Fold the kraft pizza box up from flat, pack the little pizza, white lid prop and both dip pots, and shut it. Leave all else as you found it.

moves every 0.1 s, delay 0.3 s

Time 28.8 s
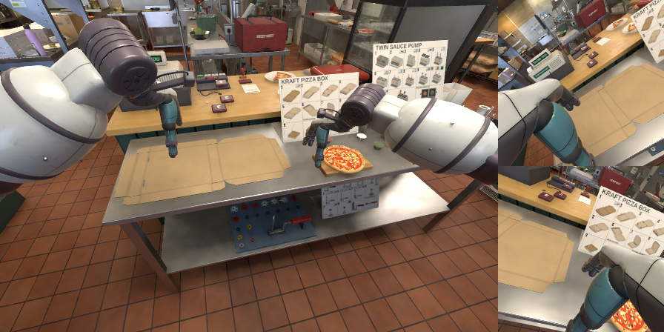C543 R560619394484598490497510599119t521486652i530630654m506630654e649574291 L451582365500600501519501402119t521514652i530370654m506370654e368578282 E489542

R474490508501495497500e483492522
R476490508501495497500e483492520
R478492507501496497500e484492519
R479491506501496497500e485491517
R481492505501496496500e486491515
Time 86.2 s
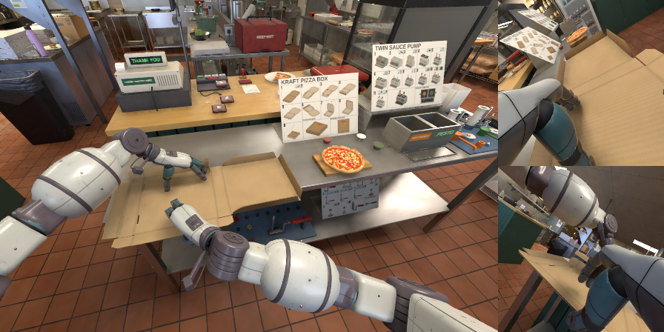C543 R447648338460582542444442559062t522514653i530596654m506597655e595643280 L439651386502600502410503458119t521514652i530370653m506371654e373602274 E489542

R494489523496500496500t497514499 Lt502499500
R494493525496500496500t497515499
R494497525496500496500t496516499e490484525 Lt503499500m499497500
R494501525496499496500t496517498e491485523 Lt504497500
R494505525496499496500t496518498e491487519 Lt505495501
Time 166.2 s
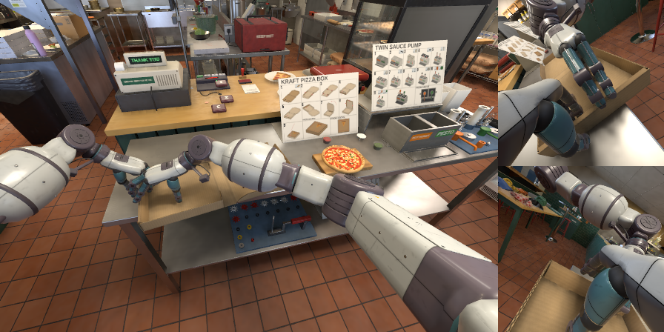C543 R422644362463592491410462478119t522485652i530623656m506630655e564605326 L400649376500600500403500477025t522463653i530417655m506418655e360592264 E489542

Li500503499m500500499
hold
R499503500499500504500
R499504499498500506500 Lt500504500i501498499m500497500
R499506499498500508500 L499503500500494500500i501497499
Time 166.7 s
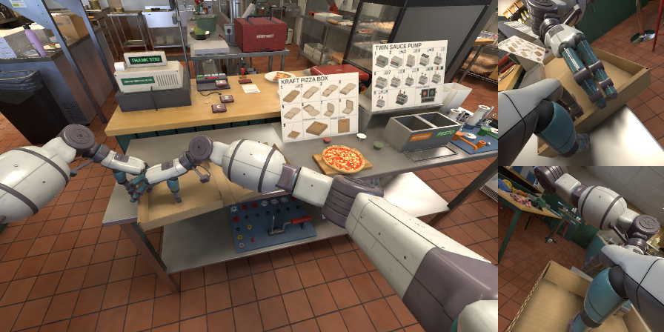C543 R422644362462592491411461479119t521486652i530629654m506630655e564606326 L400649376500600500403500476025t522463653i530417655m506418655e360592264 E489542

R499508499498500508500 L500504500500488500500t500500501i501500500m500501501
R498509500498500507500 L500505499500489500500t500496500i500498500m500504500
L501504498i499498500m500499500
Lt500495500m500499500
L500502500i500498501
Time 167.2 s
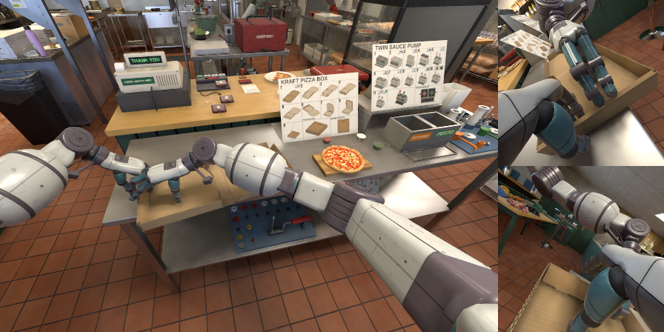C543 R421643362455589490414454479119t521485651i530629654m506630655e565609324 L400650376500600500406500467029t521465653i531416654m506416655e358593262 E489542

Rt500504502 Lt500497500i500498501
Lt500496500
hold
Rt500505502 Lt500497500
Lt500497499i500505499m500503499
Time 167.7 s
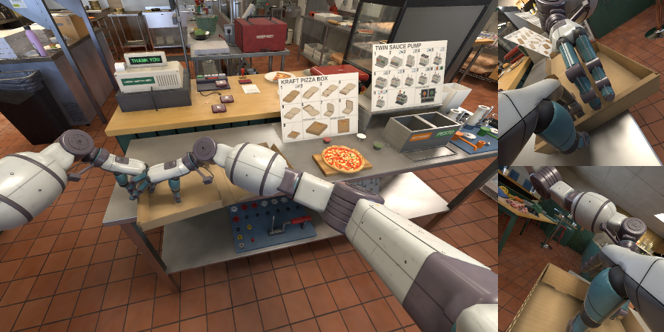C543 R421643363455589489413454480119t522484651i530629654m506630655e565609324 L401650375500600500406500465026t522459653i530412655m506415655e357593260 E489542

Rt500506502 Lt501484494i500513497m500508497
Lt503472488i500521494m501512496
Lt504468486i499520494m501513496
Lt504470487
Rt500507502
Rt500508502 Lt502485494i500507498m500503499
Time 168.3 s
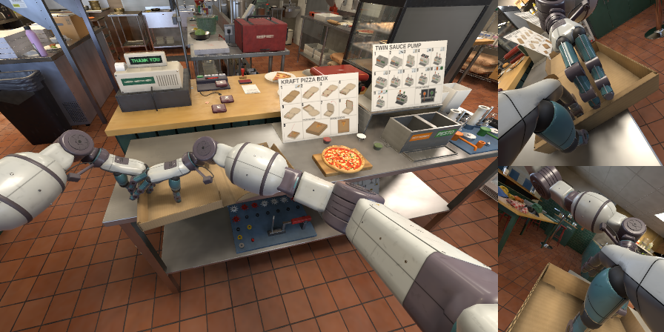C543 R422643363456589490413454480119t522485651i530629654m506630655e565609324 L400651375500600500406500465012t522453652i530421653m506420653e357593260 E489542

Rt500509502 Lt500499500i501501500m500501500
Lt500501500i501500500m500499500
R497511498 Li500499500
Rt500509503 Lt501498499i500498500m500498500
Lt501498499m500498500
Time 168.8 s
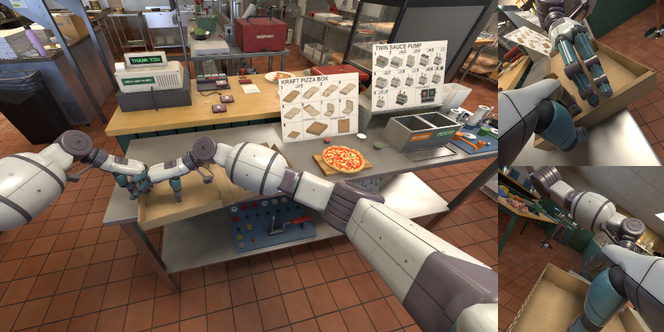C543 R422643363456589490413455480119t521484651i530629654m506630655e565609324 L400651375500600500406500465005t521449651i529425652m506424652e357593260 E489542

Rt501509503 Lt501498498m500499500
Lt501497498i500501500m500501500
hold
Lt501496498i500502499
Lt500506502i500495502m500499502
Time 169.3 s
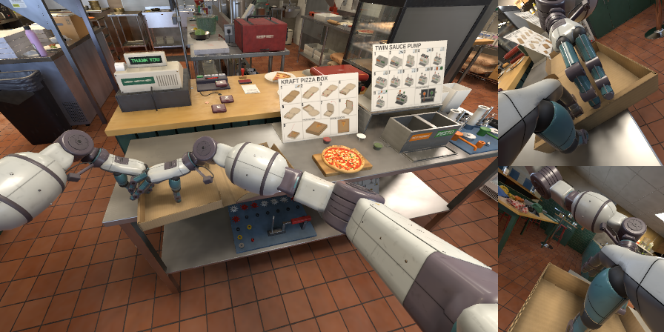C543 R422643363456589490413455480119t521486652i530629654m506630655e565609324 L401651375500600500406500465012t521455652i530423652m506422652e357593260 E489542

Li500497502m500501502
Lt500506502m500502501
Li500502501m500504500
Rt500509502 Li500503500m500505500
Lt500501500i500504500
Li500505500m500505500
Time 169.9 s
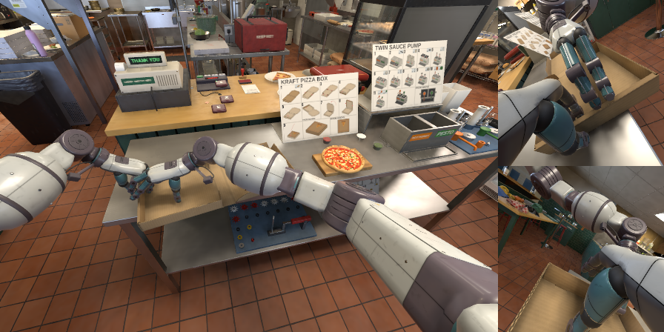C543 R422643363456589490413454480119t521486652i530629654m506630655e565609324 L401650375500600500406500465018t521460653i530421654m506424654e357593260 E489542

Lm500505500
Rt501510503 Li500504500m499500500
Li500505500m500499500
Li500505500
Li500505500m500499500
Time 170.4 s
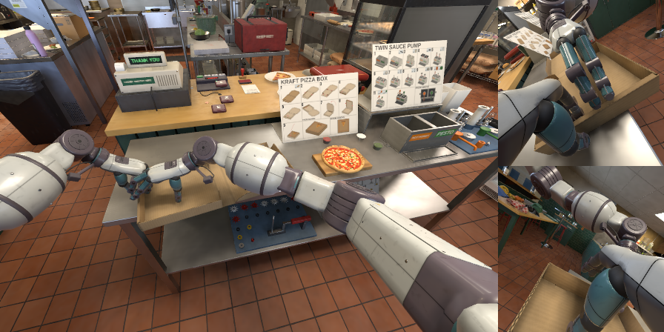C543 R422643363456589490413455480119t521486652i530629654m506630655e565609324 L401650375500600500406500465014t521462653i530426655m506430655e357593260 E489542

Rt501508502 Lt500496499i500502499m500502499
Lt501486496i500508496m500506497
Lt503474492i499516493m500509496
Lt504467487i499521490m501511495
Lt504470487
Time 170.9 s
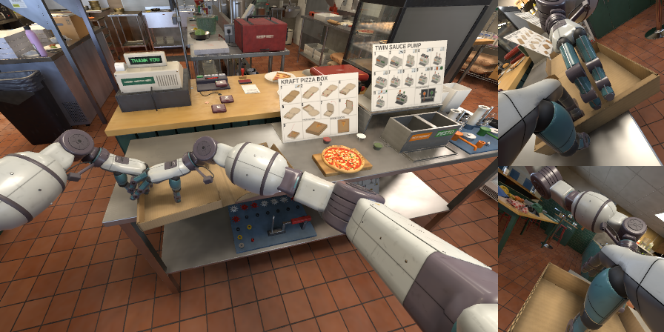C543 R422643363456589490413455480119t521487652i530629654m506630655e565609324 L401650375500600500406500465011t521461653i530431655m506429655e357593260 E489542

Lt504470487i500522490m501511495
L499500501500500499500
Rt501507502 L498499501501500497500
L498498502502500495500
L498496501502500494500
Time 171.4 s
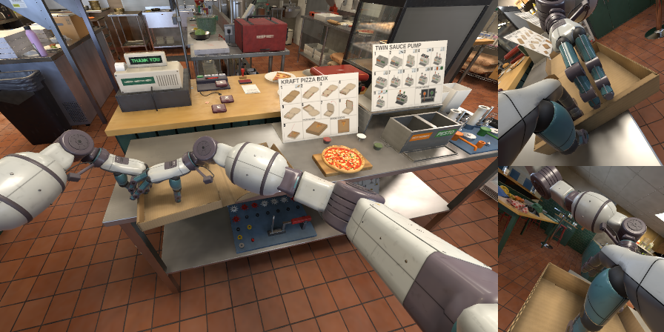C543 R422643363456589490413455479119t522487652i530629654m506630655e565609324 L401650375500600500406500465003t521455652i527432654m506431653e357593260 E489542

L498495501502500493500
L498495501502500493500
Rt500507502 L498496501502499495500
L498497501501499497500
hold
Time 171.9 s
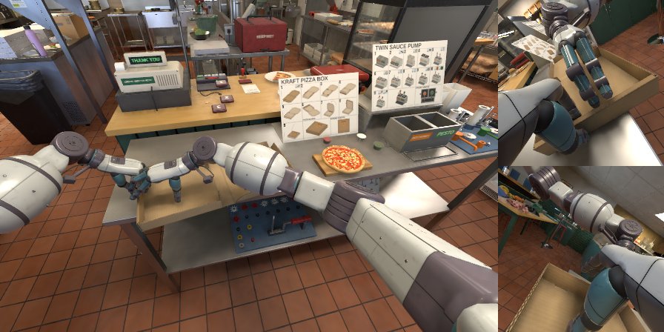C543 R422642363456589490413455479119t522487652i530629654m506630655e565609324 L401649375508600503407509465003t521456652i525432654m506432654e357595258 E489542

L499499502t503470488i504523490
Rt501505502
hold
hold
Rt501504501
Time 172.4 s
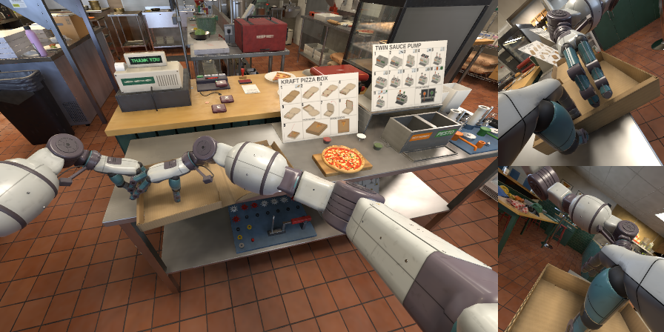C543 R422642363456589490413455479119t521487652i530629654m506630655e565609324 L400649375513599505407514465003t521455652i525432654m506432654e357596257 E489542

hold
L499499501500500500500
Rt501503502 L500500501499500502500
R498510498499499504500 L500501501498500504500
R500506499500497499500t502503501e497497502 L501502502498500506500
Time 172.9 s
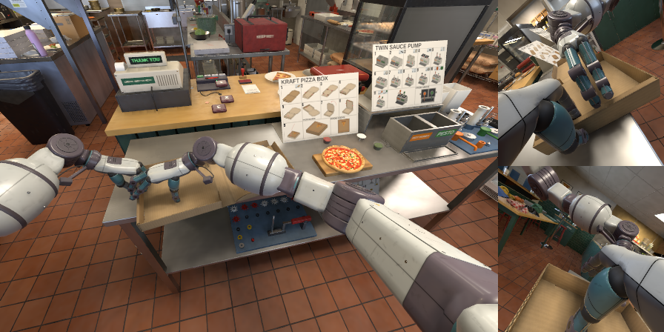C543 R422643363455589490413454479119t521488652i530629654m506630655e565609324 L401649375513599505407514465003t521456652i525432654m506432654e357596257 E489542

R502501500502493494500t502503501 L501503502498500506500
R504494501503491490500t502500500 L501503501498500506500t502470487i504523489
R504488501503492489500t500497500 L501504500497500506500
R504490501503496491500t499496499 L501503499
L501502499499501502500
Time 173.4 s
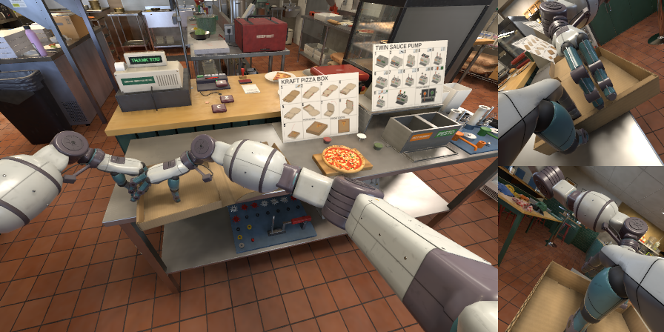C543 R422643362459591489412458477118t522490653i530629654m506630655e564606326 L401649375507600503407507465003t521456652i525433654m506432654e357594258 E489542

R502501498500502499500t499497499 L501502499500503501500i501521490
R501501498500503500500 L501501501500504500500
R501501498500504499500 L502501501500504500500
R500501497500504499500 L502501500500504500500
R500501496500504499500 L502501500500505500500i499520491
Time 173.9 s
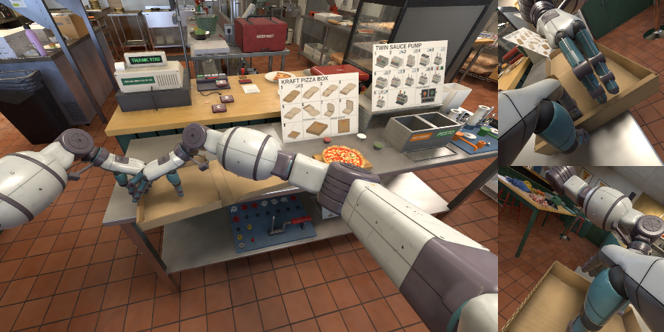C543 R424640362472596490410471468119t522487652i530629654m506630655e561598330 L401650375500600500406500467003t522456652i528433654m506432654e358593260 E489542

R501501496500504500500 L501501500500505500500
R501500497500504500500 L501501500499504500500
R501501498500504499500 L501501500499504501500
R500501498501504499500 L501501500500504501500t499469486i500521490
L501501500500503500500
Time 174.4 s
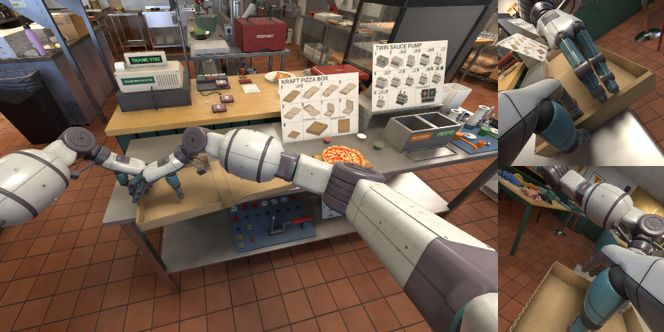C543 R425640361473596492407472474119t522486652i530629654m506630655e564598330 L402650375500600500404501473003t523456652i529433654m506433653e360594262 E489542

R501501499500501500500e503497501 Li502523489
Li504524489
R500500500
hold
Lt499469487i500522490
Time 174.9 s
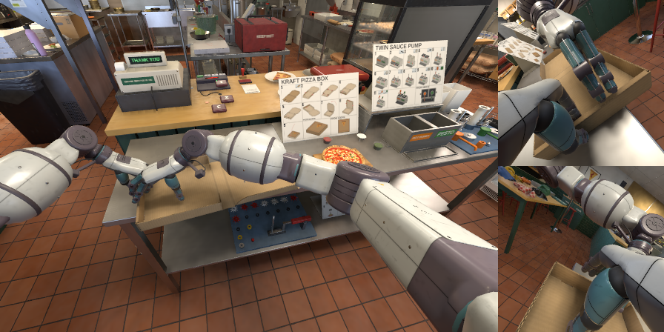C543 R425641360474596494406473479119t522486652i530629654m506630655e566597330 L402650375500600500402500478003t521456652i525432654m506433653e361593264 E489542

hold
Li497519492
R500501502500497500500 L500501500500502500500t498468486i491512495
R500502504500494500500 L500501500500503500500
L500501501500504500500t505469487i497515493m500514494
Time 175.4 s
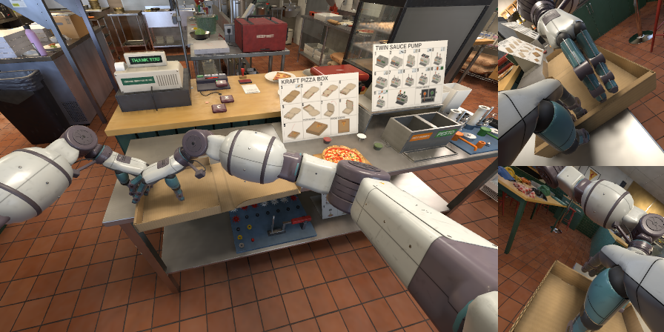C543 R425641360474596494406473479119t522486652i530629654m506630655e567597330 L402650375500600500403500478003t523457653i538434654m506433653e361593264 E489542

R499503501499500501500 L500501501500504500500i499518492
R499503499500503501500 L500501500500504501500
R500503498500504501500 L500501500500504501500e500496504
R500501499500503500500 Lt506469487i496515493m502512495
R500502499500502500500 L499501500500502500500
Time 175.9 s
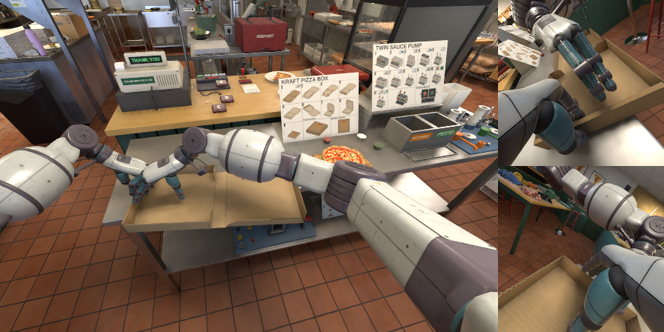C543 R425641361473596493407472475119t522486652i530629654m506630655e565598330 L402650375501600500402501483003t517456652i531434654m505431654e361593265 E489542

hold
Lt507469486i498518491m500512493
hold
hold
Lt509469487i501519491m502512495
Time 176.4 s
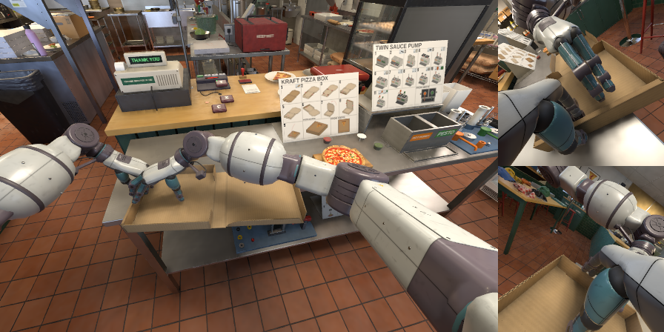C543 R424642360473596494406472479119t522486652i530629654m506630655e566598330 L402650375500600500401500487003t518456652i530433654m506431654e362592266 E489542

R499500500500502500500 L500500500
R497501499500506500500
R495501497500509500500 Li495516493m500512494
R494500496500510501500
R494500497500510501500e505496501
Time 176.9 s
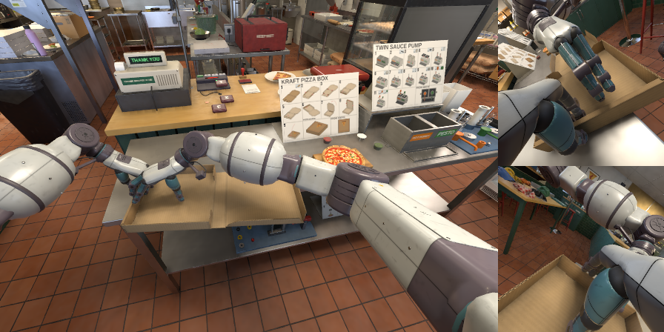C543 R424642360472596494406472479119t522486652i530629654m506630655e566598330 L402650375500600500401500487003t519456652i534434654m506431654e362592266 E489542

R494501497500509501500e505496502 Lt509468487i499519492
R495502498500508501500
R498506498
R499508500
R500509501
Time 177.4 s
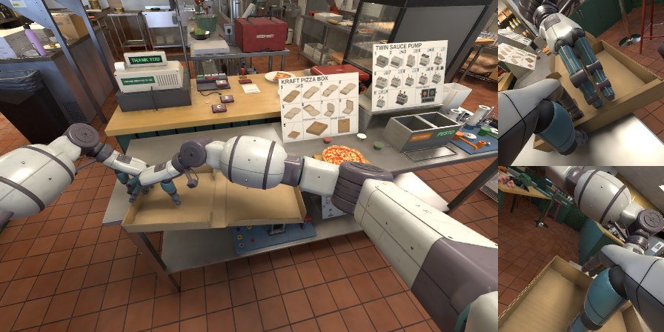C543 R422642359472596498404472494119t522486652i530629654m506630655e569597330 L402650375500600500401500487003t518456652i529433654m505431654e362592266 E489542

R500509500500500499500
R500510500500500498500
R500512500500500496500m500499500 Lt510468486m502511494
R500514500m500498501
R499515500500500495500
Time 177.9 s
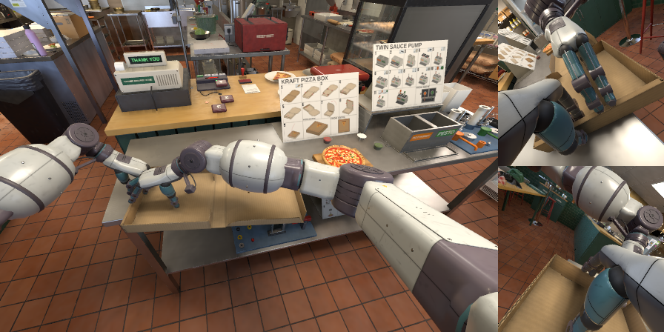C543 R421644359470595500405470499119t522486652i530629654m506631654e569599329 L402650375500600500401500487003t518456652i530434654m505431654e361592266 E489542

Rm499496502
R499514500m499495502
R499514500499500494500i500497501m499494502
Lt511468486i499518491m501512494
Rt500501500i500496501m500493502
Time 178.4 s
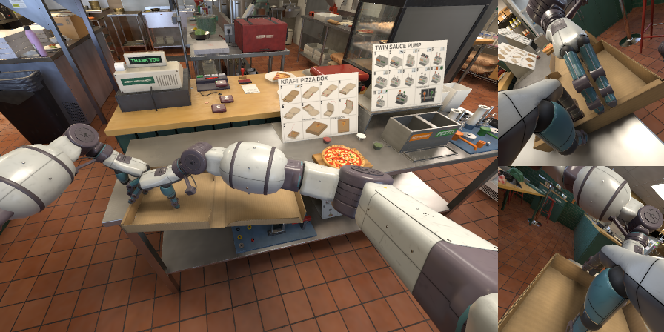C543 R420645359469595501405469498119t521486652i530632653m506633653e569599329 L401650375500600500401500487003t519456652i530434654m506431654e361592267 E489542

R499515500499500493500
Rm500493502 Lt509474490i501515493m500510495
R499517500499500492500m500493503 Lt504490497i501506498m500504498
R499517500500499491500i501498501m500492503 Lt500501500i501500500m500499500
R499518500500499490500 Li500499500
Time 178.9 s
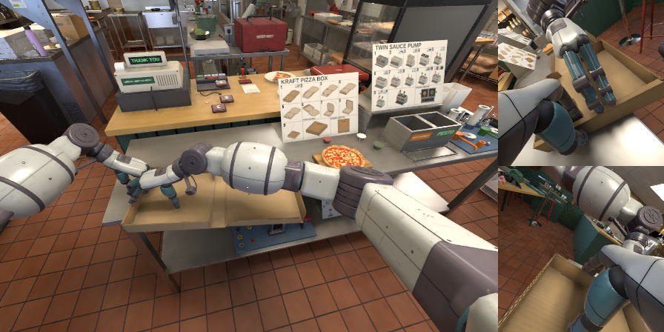C543 R420645359469595500405469499119t521486652i530629653m506632654e569600329 L402650375500600500401500487003t519456652i527434654m506431654e361592267 E489542

R499518499499500489500
R499519499499500489500m500491502 L499500501
R499520499499500488500 Lt501500500i499498500m500498500
R499520500499500487500t500499500m500490502 L498500502t502503500i499493500m500493500
R499521500499500487500i501495502m500489503 Lt503501500i500494500m500496500
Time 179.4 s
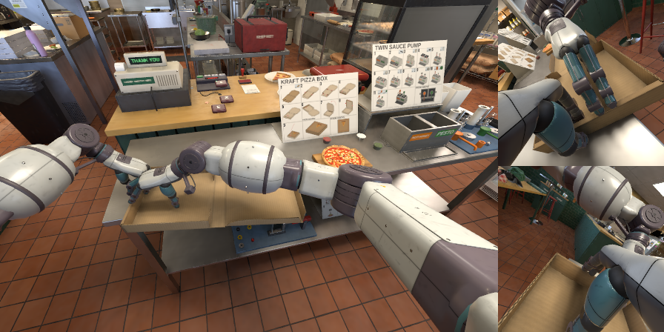C543 R420645360471596501404471498119t521487652i530631653m506633654e568599330 L402650375500600500401500487008t518460652i529432654m506430654e361592267 E489542

R499522500499499487500 Lt503504500i501493500m500495500
R499523500499499486500i501494502m499488503 L498501502i501494500m500496500
Rm499487503 Lt501502500m500496500
Ri501493502m499486503 Lt500500501i501497501
R500524500498500488500i501492502
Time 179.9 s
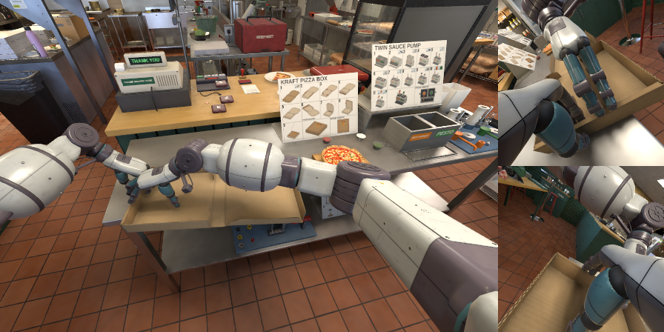C543 R420645360474597501403474498119t521486652i530632653m506634653e567597331 L402649375500600500401500487017t520462653i528426654m506425654e361592267 E489542

Rm499485504
Ri500492503
Rm499485504
Ri500492503
R500525500m499484504
